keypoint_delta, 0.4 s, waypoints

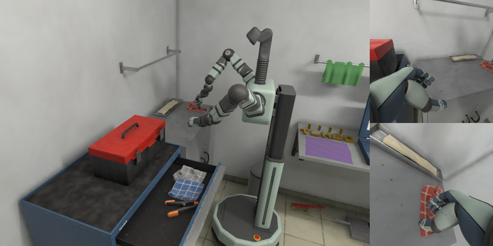R 126 758 1887, 0 100 0, -50 0 86, 32, tips 13 17 104, 18 61 106, 3 61 105, -11 62 102. L 83 669 1372, 20 64 74, 97 -1 -26, 49, tips 12 -8 104, 18 -70 105, 3 -70 105, -10 -71 102. Base. Camera 1734, 1 44 90, 100 -2 0

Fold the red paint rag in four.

R500500500503499496498499503t500500500i500500500m500500500r500500500 L500500500496500501505500498t500499500i500501500m500500500 B500500444
